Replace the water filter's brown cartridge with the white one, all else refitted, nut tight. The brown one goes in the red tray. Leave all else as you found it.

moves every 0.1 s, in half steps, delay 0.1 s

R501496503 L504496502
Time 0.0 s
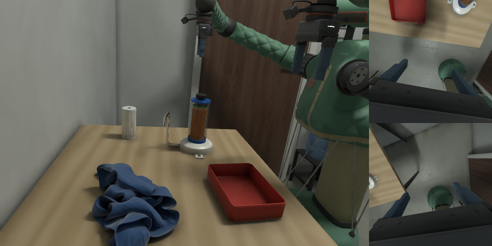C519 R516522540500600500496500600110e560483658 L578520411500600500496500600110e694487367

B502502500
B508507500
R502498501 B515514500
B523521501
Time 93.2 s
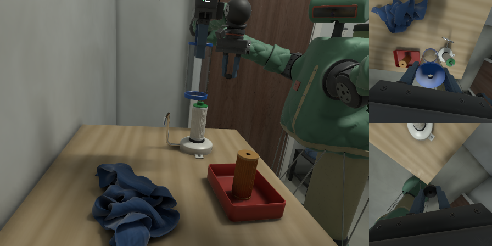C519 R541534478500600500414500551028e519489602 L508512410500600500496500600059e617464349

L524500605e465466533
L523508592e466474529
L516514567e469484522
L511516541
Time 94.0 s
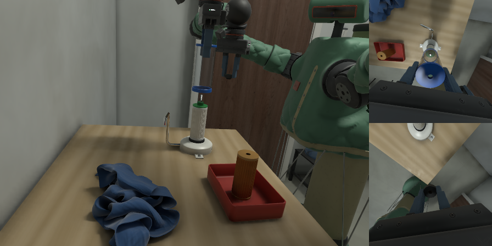C519 R541534478500600500414500551028e519489601 L513515434500600500496500600059e612457355

hold
hold
L503506503
L503518503
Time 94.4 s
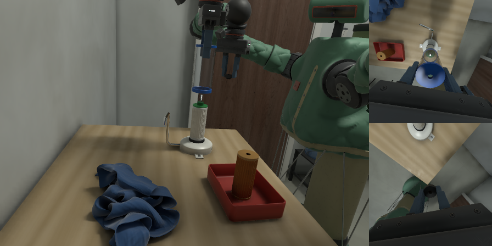C519 R540534478500600500414500551028e519489601 L513516434500600500496500600059e612457354

L501540503
L502558501
L502574501e475528492
L504582502e473532491
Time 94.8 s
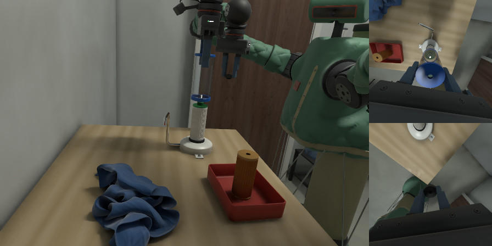C519 R540534478500600500414500551028e519489601 L513526434500600500496500600059e610461353

L503584503e470530494
L503580503e471528497
L502568501e473524498
L502554501e477520499
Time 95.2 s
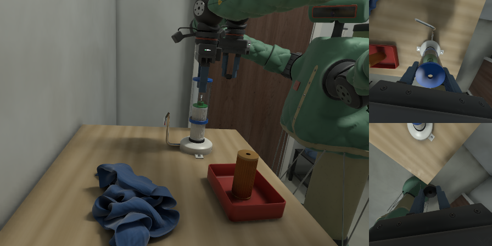C519 R540534478500600500414500551028e519489601 L513544434500600500496500600059e606466351

L502534501e480514501
L503526503e482512501
L503518503
L502518501
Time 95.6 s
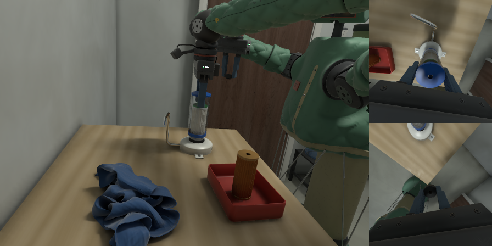C519 R541534478500600500414500551028e519489601 L513551434500600500496500600059e605468351

L502516501
L502514501
L503506503
hold
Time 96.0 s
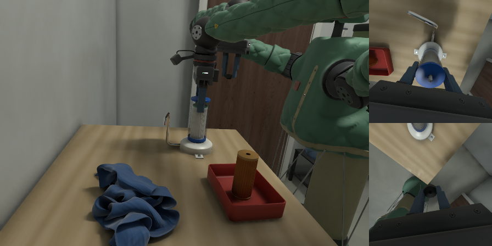C519 R541534478500600500414500551028e519489601 L513554434500600500496500600059e604469351

hold
L501494503
L503490503
hold
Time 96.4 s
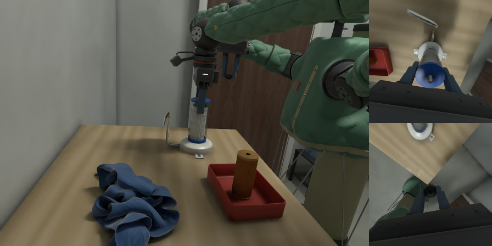C519 R540534478500600500414500551028e519489601 L513555434500600500496500600059e604469351

L504496502
L503500503
L501502503
hold
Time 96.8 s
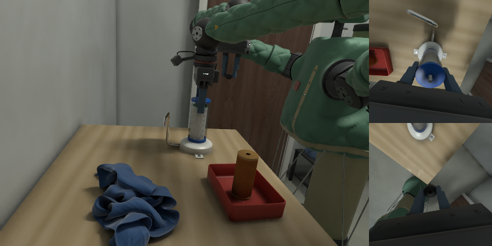C519 R541534478500600500414500551028e519489601 L513555434500600500496500600059e603468351

hold
hold
L504500502500500500522
hold
hold
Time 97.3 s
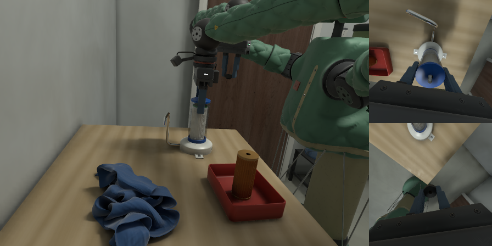C519 R541534478500600500414500551028e519489601 L513555434500600500496500600063e604469351

hold
L501496503
hold
L501490503
L502480501
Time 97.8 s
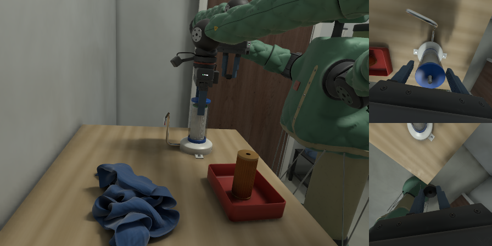C519 R540534478500600500414500551028e519489601 L513556434500600500496500600081e603469351

L502462501
L503438503
L504422502e509486504
L506416496e513490501
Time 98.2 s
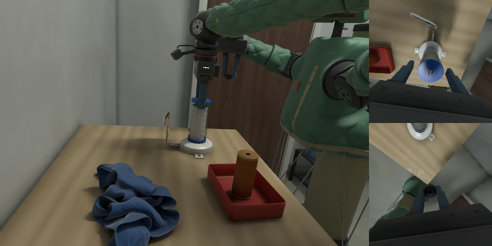C519 R540534478500600500414500551028e519489601 L513547434500600500496500600081e606466352

R499498497500498500500 L516424476
R494498489500492500500 L531434452
R486498475500488500500 L544450425
R478496459500488500500 L554466412
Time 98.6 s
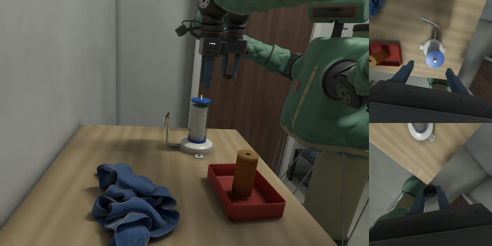C519 R540534477500600500413500549028e519489600 L516534429500600500496500600081e614466349

R465498442500488500500 L557480404e575576444
R454498427499488502500 L557488402e572590445
R447498418499488502500 L558494401e570598451
R447496413499488502500 L559496403e568604456
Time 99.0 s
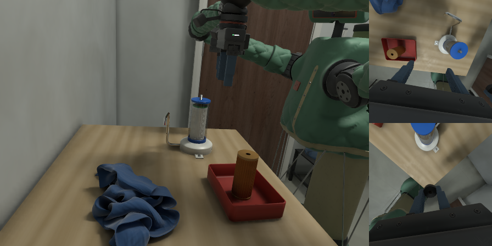C519 R533534465500600500409500541028e517491590 L527529409500600501496499600081e631481337

R447498413499488502500 L559500403e561614462
R445500413499486502500 L559500403e557626467
R450506421499488502500 L554504410
R458512433499490502500 L546508424
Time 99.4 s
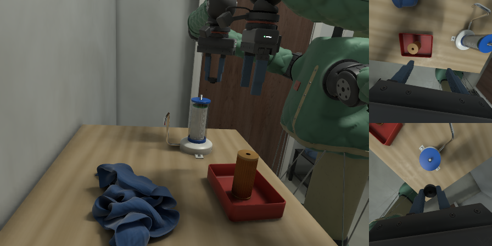C519 R520535444500600500405500531028e518493568 L541529386500600501496499600081e648513328

R468516452499492502500 L534510445
R481518473 L523512466
R492514488 L513510484
R499508497
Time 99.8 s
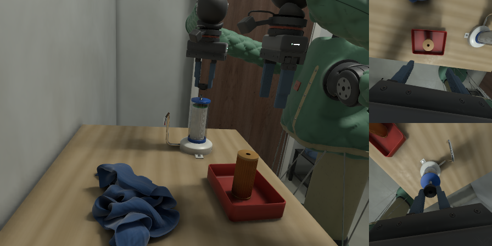C519 R514538435500600501404500527028e518495561 L546532376500600501496499600081e651525327

R502502501
hold
hold
hold
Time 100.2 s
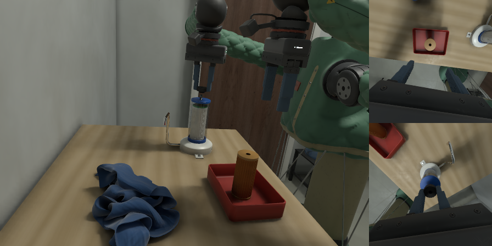C519 R514540434500600500404499527028e518496560 L547533375500600500496500600081e652527326

R501502503
R501508503
R501512503
R502514501
R504514502
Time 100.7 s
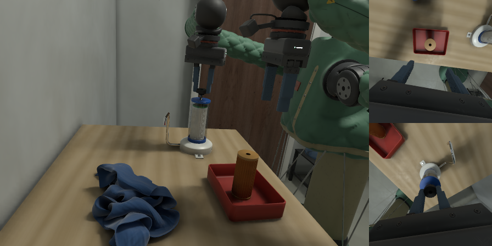C519 R514542434500600500404499527028e518497561 L547533375500600500496500600081e652527326

R504512502e499510491
Re500508489
hold
hold
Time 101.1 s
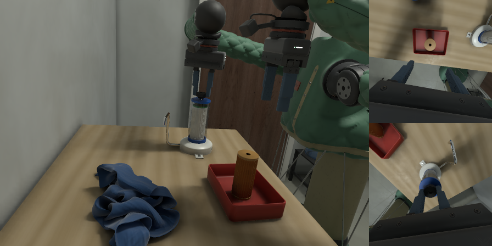C519 R514544434500600500404499527028e517498561 L547533375500600500496500600081e652527326

hold
R501502503498546499500
R501502503498592499500
R501502503500614500500e506480490
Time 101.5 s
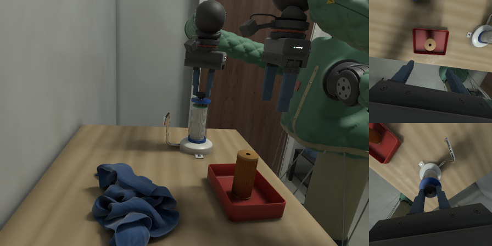C519 R514544434500600500416500554028e518497561 L547533375500600500496500600081e652527326

R501502503500614500500
R501502503500616500500
R501502503500618500500
R500502504500616500500e510474491
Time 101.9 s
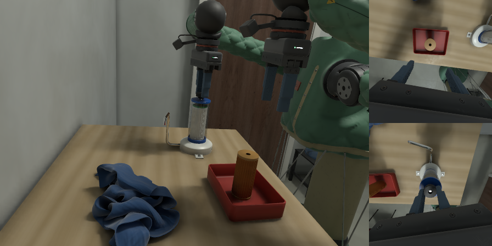C519 R514544434500600500481500598028e519491561 L547533375500600500496500600081e652526326

R500502504500616500500
R500502504500618500500
R500502506500618500500
R500502506500618500500e513470488
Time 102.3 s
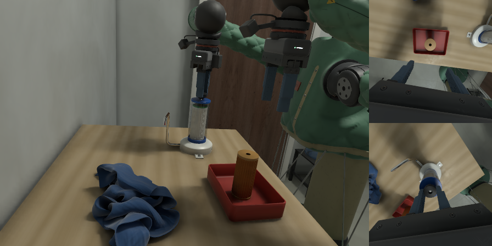C519 R514544434500600500550500587028e521485561 L547533375500600500496500600081e652526326

R500502506500618500500
R501502507500618500500
R501502507500618500500
R501502507502618501500e519464480
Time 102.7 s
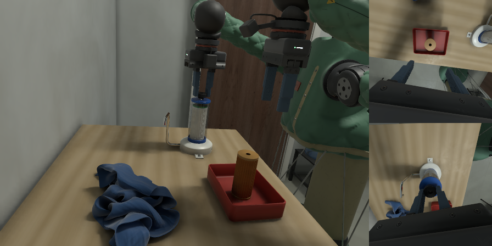C519 R514544433500600499597500522029e524478560 L547533375500600500496500600081e652526326

R503502508502616501500
R503502508502618501500e525458476
R503502508503616499500
R505502509501616498500
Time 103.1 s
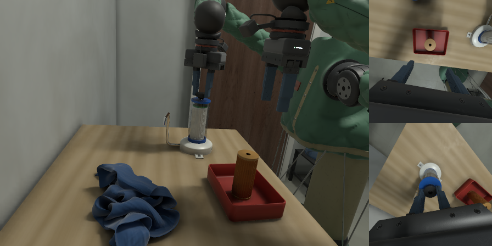C519 R514544434499600499583500444028e529468559 L547533375500600500496500600081e652526326

R505502509501616498500e529460471
R506502507501614498500
R506502507501618498500
R506502507501616498500
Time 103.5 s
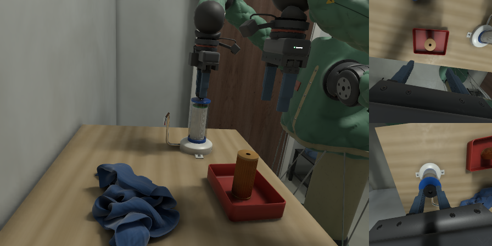C519 R513544434499600499516499401029e535457556 L547533375500600500496500600081e652526326

R507500505501616498500
R507500505501616498500e542460455
R505500504501616498500e546462450
R505500504501614498500
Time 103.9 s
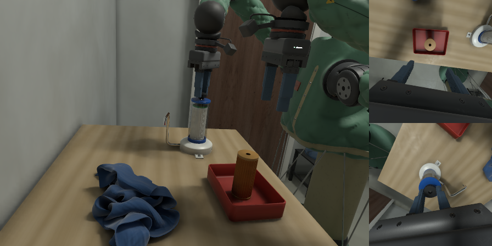C519 R513544434499600499439499421029e544447551 L547533375500600500496500600081e652526327

R506500502501610498500
R506500502501570498500
R504500502500530500500
hold
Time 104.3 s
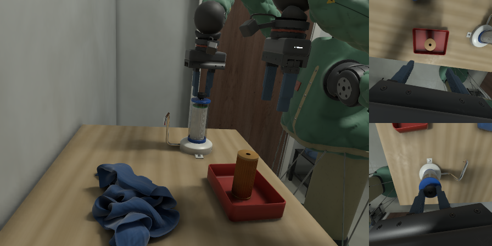C519 R514544434499600500404499471028e554438545 L547533375500600500496500600081e651526327

hold
R504500502501500498512
hold
hold
hold
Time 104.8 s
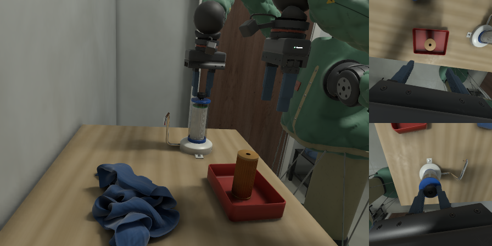C519 R514544434500600500404500471040e554438544 L547533375500600500496500600081e652526327

R503496503500494500500
R503496503500458500500
R503496503500418500500
R501498503498394499500
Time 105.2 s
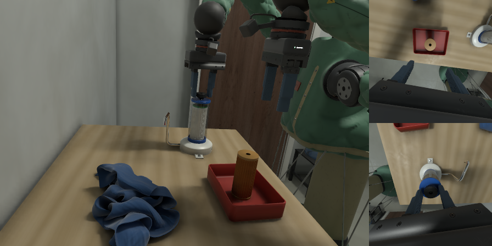C519 R514545434500600500411500454040e550442547 L547533375500600500496500600081e652526326

R501498503498390499500
R501498503499392502500
R502496501499390502500e455556510
R504496502500390500500
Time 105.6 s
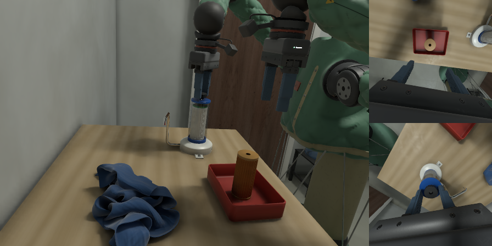C519 R514545434500600500469500405040e540452554 L547533375500600500496500600081e652527327

R502496501500390500500
R501498503500390500500
R501498503500390500500
R504498502500390500500
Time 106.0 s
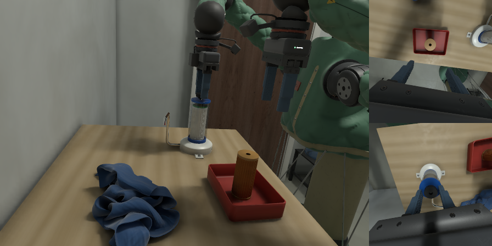C519 R514544434500600500536500407040e534460557 L547533375500600500496500600081e652526326

R504496502499392502500e473552498
R504496502499392502500
R501496503500392500500
R501498503500392500500
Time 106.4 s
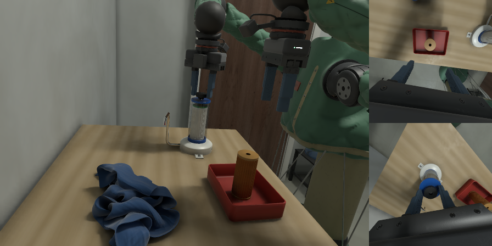C519 R514544434499600500594501467040e527471560 L547533375500600500496500600081e652527327

R501498503500390500500e477552493
R504498502500392500500
R504496502500392500500
R502498501500390500500e485546489
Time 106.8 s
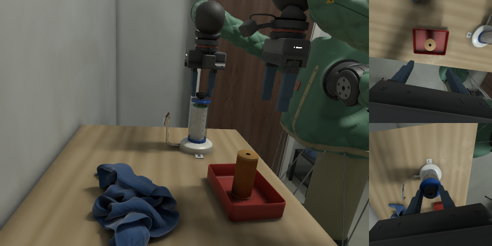C519 R514544434500600500594500534040e524478561 L547533375500600500496500600081e652526327

R501496503500392500500
R501496503500390500500
R503498503500392500500
R502496501500392500500
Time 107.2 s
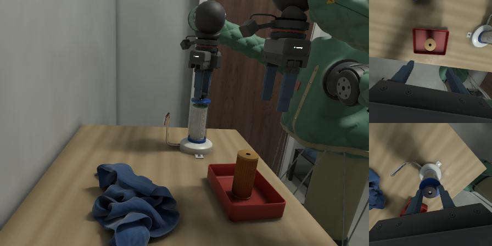C519 R514544434500600500533500594040e520488561 L547533375500600500496500600081e652527326

R502496501500392500500e493534486
R501496503499392502500
R503498503499390502500
R503498503500392500500
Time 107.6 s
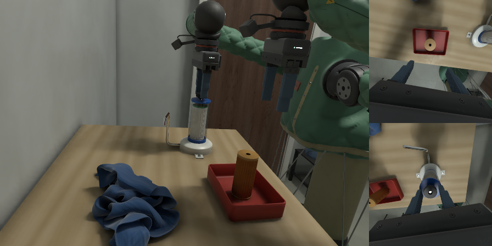C519 R514544434500600500458500591040e518494561 L547533375500600500496500600081e652527326

R502498501502396501500
R502496501500434500500
R502496501500474500500
hold
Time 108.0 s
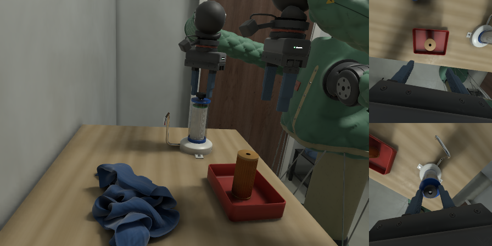C519 R514544434500600500416500554040e517497561 L547533375500600500496500600081e652527327

R503496503500500500460
hold
hold
hold
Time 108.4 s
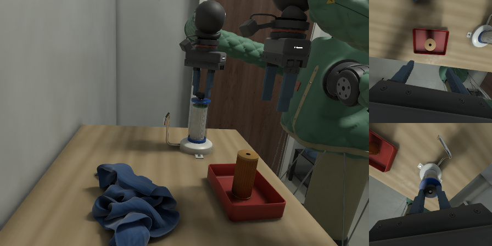C519 R514544434500600500415500552029e517498561 L547533375500600500496500600081e652527326

R501498503500508500500
R501498503500544500500
R501498503500584500500e506482490
R501498503500606500500
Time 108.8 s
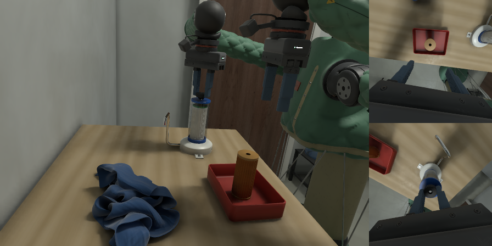C519 R514544434500600500427500568028e518495561 L547533375500600500496500600081e652527326

R501498503500612500500
R501498503500614500500
R501498503500614500500
R501498503500612500500e512472487
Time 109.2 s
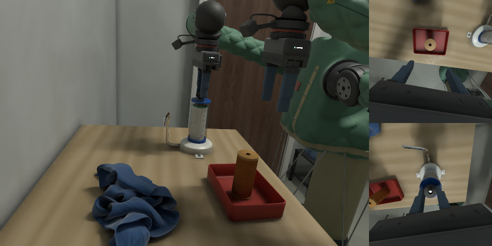C519 R514544434500600500497500600028e520490561 L547533375500600500496500600081e652527326

R501498503500612500500
R500498504500612500500
R500498504500612500500
R502498505500612500500e513470484
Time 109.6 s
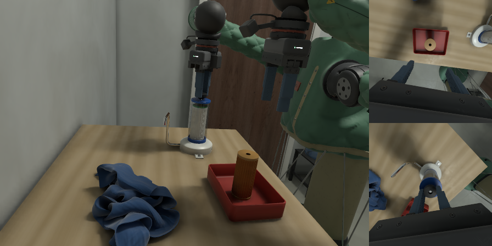C519 R514544434500600500562500579028e522484561 L547533375500600500496500600081e652527327

R502498505500612500500
R502498505500612500500
R502498505500612500500e518466482 L503496503
R502498505500616500500
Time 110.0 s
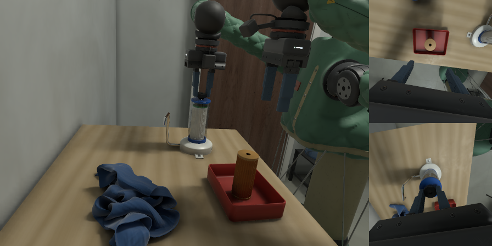C519 R514544434500600500600500502028e526474560 L547533375500600500496500600081e652526326

R502498505500614500500
R502498505500612500500
R504498506500612500500e527460472
R505498504500612500500
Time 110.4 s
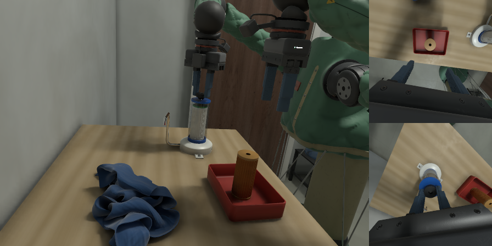C519 R514544434500600499578500437028e529467559 L547533375500600500496500600081e652526327

R505498504500612500500
R505498504501612498500
R505498504501612498500e534460464
R505498504500610500500
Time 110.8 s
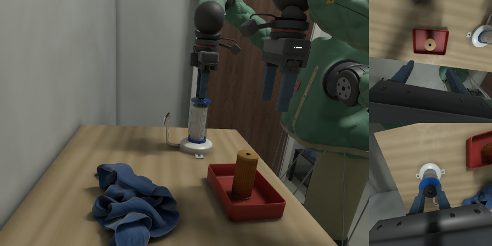C519 R514544434500600500499500400029e538454555 L547533375500600500496500600081e652526327

R505498504500612500500
R505498504500612500500
R504498502500606500500
R504496502500568500500
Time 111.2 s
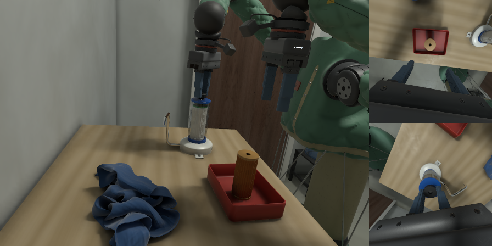C519 R514544434500600500429499430028e547444549 L547533375500600500496500600081e652526327

R504496502500530500500
hold
hold
R504496502500500500512
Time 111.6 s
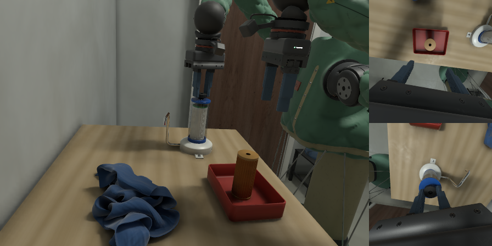C519 R514544434499600500415500447028e549442548 L547533375500600500496500600081e652526327

hold
hold
hold
R501498503500492500500
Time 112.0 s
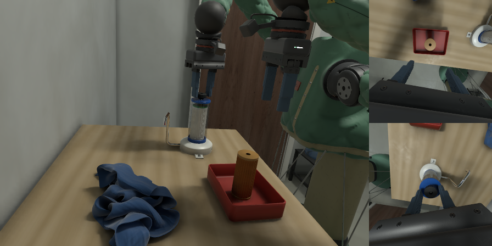C519 R514544434499600500415500447040e549442548 L547533375500600500496500600081e652526327

R501498503500456500500
R501498503500414500500
R500498504500392500500
R501498503500390500500
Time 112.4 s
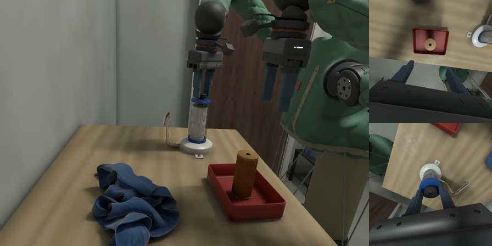C519 R514544434500600500451500413040e542449552 L547533375500600500496500600081e652526327

R503496503500388500500e455562510
R504498502500388500500
R504496502500388500500
R502498501500390500500
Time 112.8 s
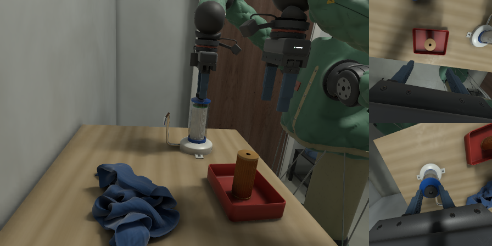C519 R514544434500600500519500402040e536457556 L547533375500600500496500600081e652527327

R501498503500390500500e468556500
R501498503500388500500
R503496503500388500500
R504498502500388500500
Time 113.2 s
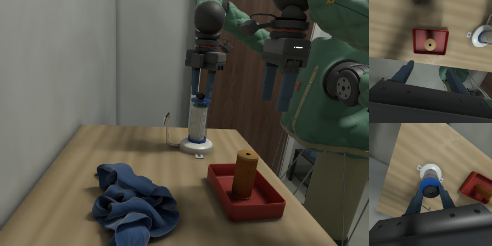C519 R514544434500600500588500452040e528469559 L547533375500600500496500600081e652527327

R502498501500388500500
R502498501500388500500e479552493
R503498503500388500500
R503496503500390500500
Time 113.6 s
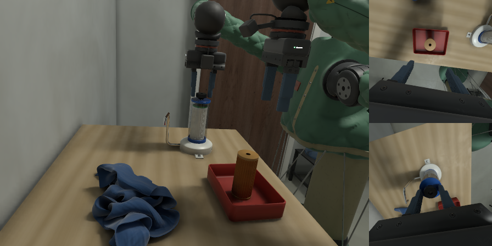C519 R514545434500600500598500520040e524477560 L547533375500600500496500600081e652527327

R501496503500388500500e484546491
R501498503500388500500
R502498501500390500500
R504498502500390500500
